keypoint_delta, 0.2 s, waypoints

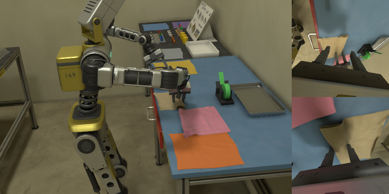R 127 816 1603, -4 91 42, -100 -1 -7, 41. L 48 718 1770, 42 82 -39, 90 -43 7, 65. Base. Camera 1713, -3 44 90, 100 6 0

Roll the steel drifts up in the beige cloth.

R500500500494500500506500500 B500500500
